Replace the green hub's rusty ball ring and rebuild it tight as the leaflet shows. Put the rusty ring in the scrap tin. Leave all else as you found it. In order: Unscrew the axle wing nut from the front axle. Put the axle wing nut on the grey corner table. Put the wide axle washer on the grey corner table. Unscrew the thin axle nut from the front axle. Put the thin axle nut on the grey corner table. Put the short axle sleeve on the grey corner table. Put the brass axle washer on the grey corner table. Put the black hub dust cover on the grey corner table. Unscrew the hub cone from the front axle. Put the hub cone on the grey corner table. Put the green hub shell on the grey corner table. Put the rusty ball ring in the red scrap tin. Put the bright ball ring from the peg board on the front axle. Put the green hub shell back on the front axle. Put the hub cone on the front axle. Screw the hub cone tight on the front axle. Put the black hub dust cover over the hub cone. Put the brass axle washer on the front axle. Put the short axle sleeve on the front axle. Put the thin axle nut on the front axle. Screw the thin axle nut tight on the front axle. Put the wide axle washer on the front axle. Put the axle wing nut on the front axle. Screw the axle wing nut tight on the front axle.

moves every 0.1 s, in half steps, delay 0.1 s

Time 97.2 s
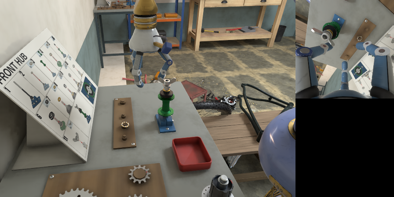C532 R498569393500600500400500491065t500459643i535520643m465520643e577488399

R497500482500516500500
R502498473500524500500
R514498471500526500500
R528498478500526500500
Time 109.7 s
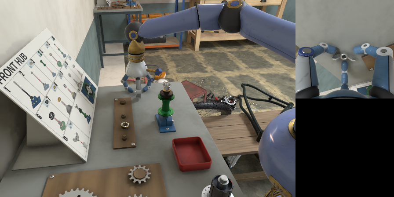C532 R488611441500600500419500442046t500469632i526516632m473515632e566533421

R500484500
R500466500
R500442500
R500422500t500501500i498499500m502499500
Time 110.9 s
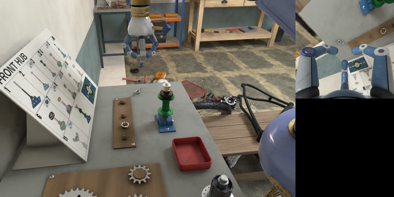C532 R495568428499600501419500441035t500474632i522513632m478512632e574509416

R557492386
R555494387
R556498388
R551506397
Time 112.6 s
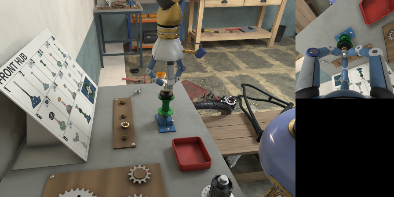C532 R513575392500600500419500441019t500482633i515509633m485509634e589494412

Rt500502497i493496496m505497496
Ri493497496
Ri495498497
hold
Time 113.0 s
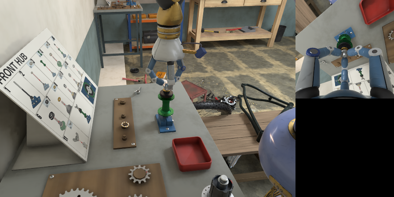C532 R513575392500600500419500441018t500483632i514508632m485508632e589494412

hold
R500478500
R500456506500504500500
R503450529500524500500
R505462559500546500500
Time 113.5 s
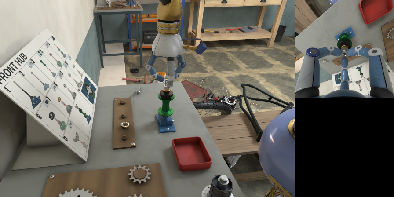C532 R513571392500600500418500442018t500483632i514508632m485508632e591492411

R508482588500570500500
R510500604500586500500
R511510606500592500500
R509512602502594499500
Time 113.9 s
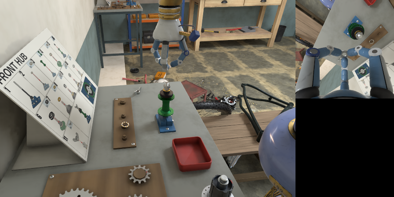C532 R515566408500600499401500484018t500483632i514508632m485508632e595490410

R508518594502594499500
R509528589502594499500
R507550575502594499500
R506572556504594500500
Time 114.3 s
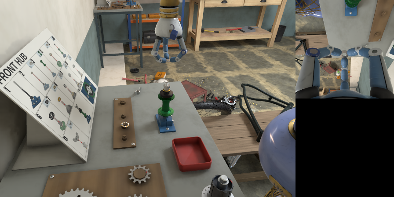C532 R516570428500600499413501550018t500483632i514508632m485508632e594492411

R504596531504594500500
R503610512503590501500e477528518
R501612502503576501500e481542527
R499608498503556501500e487554536
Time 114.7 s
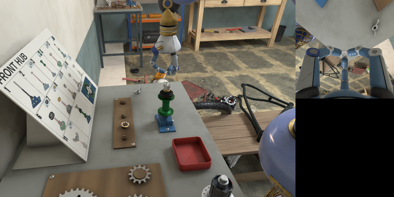C532 R517589437500600500464501593018t500483632i514508632m485508632e589497414

R500594496501532502500e490550532
R500572496
R500546496
R499526498t500501499i496499498m504499498e498520512
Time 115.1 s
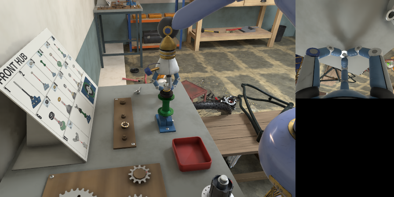C532 R517608437500600500490500600018t500483632i514508632m485508632e586506420

R499512498t500501500i499500500m501500500e502514510
R500504500500500500500t500499500i501500500m499500500
Rt500498500i501501500m499501500
Rt500497500i502501500m498501500
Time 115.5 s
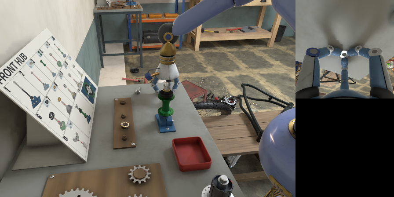C532 R517611437500600500490500600018t500482632i514508632m485508632e586509422

Rt500497500i503502500m497502500
Rt500494501i508504501m494504501
Rt500491502i510506501m491505501
Rt500491501i510506501m491505501
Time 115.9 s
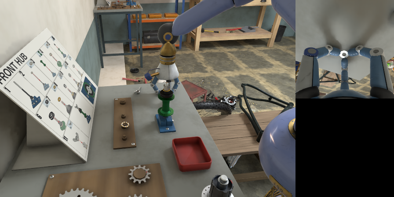C532 R517611437500600500490500600024t500479632i516509631m483510632e586509422

Rt500492501i508505501m493504501
Ri506504501m495503501
Rt500499501i500500501m500500501
Rt500502501i498499501m502499501
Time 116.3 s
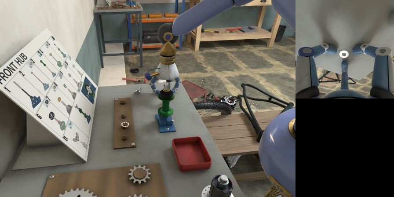C532 R517611437500600500490500600043t500470632i525515632m475514632e586509422

hold
Rt500503500m502499500
Rt500503499i498499499m503499499
Rt500504498i496498498m505498498
Rm504498498
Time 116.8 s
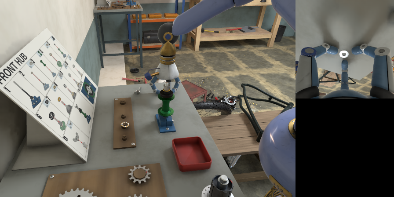C532 R517611437500600500490500600037t500473632i523513632m478513632e586509422

Rt500503499i497498499
hold
Rt500500501m500500501
R500496500t500497502i503502502m496502502
R500484500t500496502
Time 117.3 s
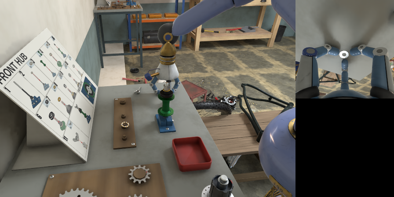C532 R517612437500600500490500600030t500477631i520511630m481511631e586509422

R500466500
R500442500
R500420500500502500500t500503500i498499500m502499500
R500398500500510500500t500506498i495497498m505497498
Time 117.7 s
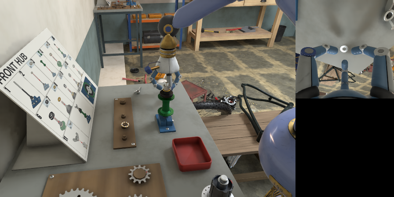C532 R517603437500600500490500600037t500473633i523513632m477513632e588506421

R499382498500516500500t500503500i499499500m501499500
R497376488499522498500t500504498i496497498m504497498
R495384472499524498500t500508496i490494494m510494494
R492408438500526500500t500499501i501500501m500501501
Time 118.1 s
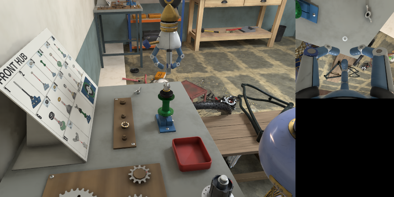C532 R517579435500600500502500600027t500479631i519511631m481511631e592495414

R492434406500528500500
R489462383499528498500i506504504
R487482378497526499500
R487492373497524499500
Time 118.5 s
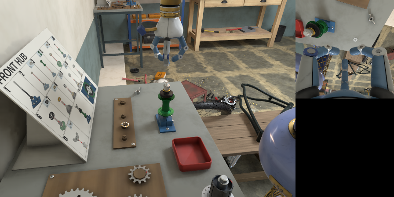C532 R515567415500600501521499598029t500477633i520511632m481512632e593484402

R489498379498524501500m499500500
R491524409498518501500
R495550446497512499500
R497552477497508499500
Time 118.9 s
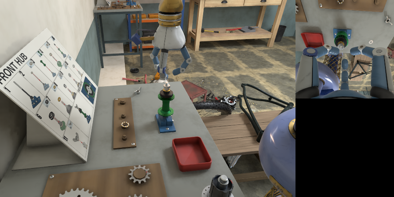C532 R513570394500600501535500594031t500476633i520512632m480512632e590478393

R499536492
R500520500
R501512502
hold
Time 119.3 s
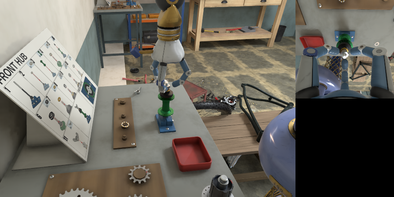C532 R513577392500600500538500593031t500476633i520512632m480512632e587480394

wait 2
R500500500
Rt500503499i498499500m502499500
Rt500506499i496497500m504498500
Rt500505500
Rt500504500i496497500m504497500
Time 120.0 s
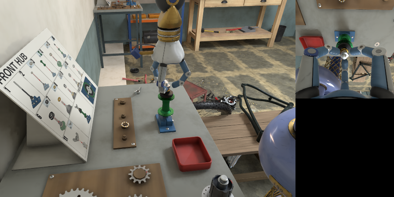C532 R513577392500600500538500593027t500479632i519511633m481511632e587480395

Rt500503500i496498500m504497500
Rt500499500i496498500m504497500
Rt500498500i496498500m504498500
Ri499500500m504498500
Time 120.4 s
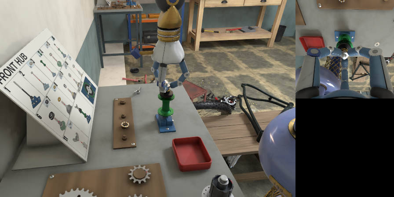C532 R513577392500600500538500593017t500483633i514508633m486508633e587480395

Rt500505498i494497496m506497496
Rt500511494i488493490m512494490
Rt500512493i485492488m514492488
Rt500508495i488494491m511494491
R500498500500492500500i489494492m511494492
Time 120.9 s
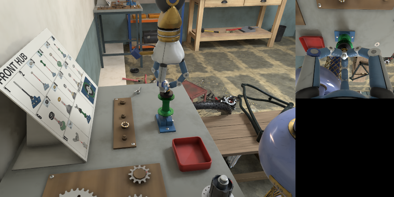C532 R513577392500600500538500593013t500484632i512507632m488507631e587480395

R500498500500452500500
R500498500500410500500
R500498500500390500500
R502500499500384500500i491491492m513497492
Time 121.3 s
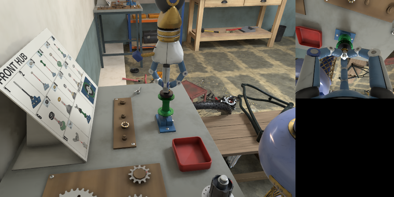C532 R513577392500600500506500600014t500484632i511509631m487505632e587482398

R500500500498382501500t500509494i491487491m515498491
R497498497498382501500t500510494i490484489m516500491
R496498495500384500500t500510493i490481487m517501490
R498498494500384500500t500511493i494480489
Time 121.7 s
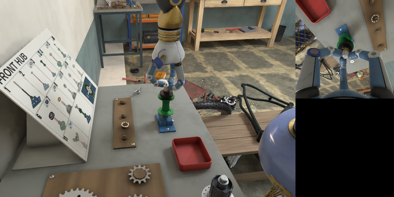C532 R513577393500600500430500572012t500484631i506514630m489503630e589489407

R500498494500384500500
R501500493499384498500i495480490
R503500492499382498500
R503500492500382500500t500512492i495479489m513496491
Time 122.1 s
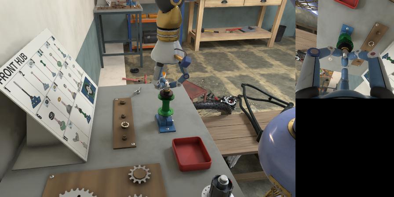C532 R513577393500600500400500497011t500484631i506513630m491506630e589497415

R505500491500384500500e498546531
R506500493500384500500e497548529
R507500495500384500500i496478489m512496491e495544526
R508500494500382500500e496540521
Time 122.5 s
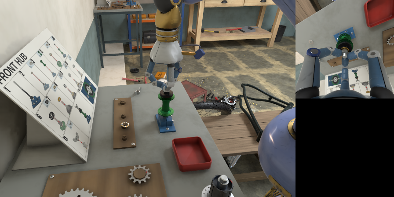C532 R512577392500600500435499424010t500484631i506512630m491506630e588506421

R507500497500384500500e495540519
R508500499500384500500e494540518
R507500501500384500500i495478489m511497492e497530514
R507500501500382500500e502510506
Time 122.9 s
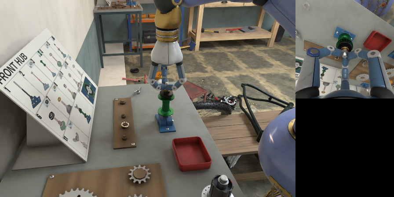C532 R512577391500600500514500401010t500484632i507511630m492506630e587515425

R506500504500384500500
R504500505500384500500e504498500
R502500506500384500500e503500501
R500500506500392500500t500510493i494484491m508497494e504492498
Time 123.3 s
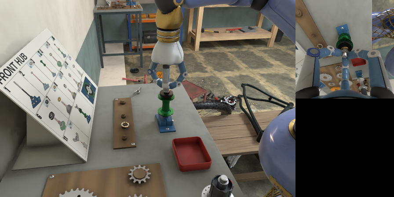C532 R513577391500600500583500444010t500484631i508511631m492506631e586517426

R499500507497432499500t500503498i497495498m503499498
R499500507498486501500t500499500i500499500m499500500
R498500505500550500500t500498500i501500500
R498502505500598500500t500498500i503499500m500501499
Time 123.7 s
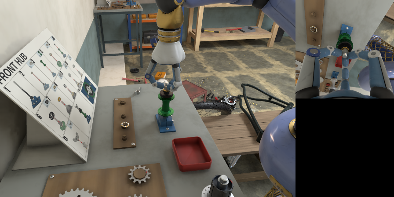C532 R514577391500600500599500489013t500483632i507513631m491507631e587516426

R499502503500620500500t500498500i503500500m500500499
R499502503500628500500t500495500i507501500m495502499
R499502503499630498500t500495500i509501501m491501500
R499500503499630498500i507499501m490501501
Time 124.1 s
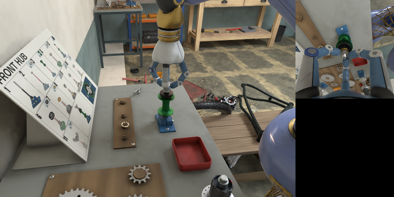C532 R513577392499600500565500424019t500479632i511513631m489511631e588507422

R500498500500626500500t500501500e502456469
R502498499502624499500t500502501i502498501m498500501
R502500499500624500500m501500501
R500500500500624500500
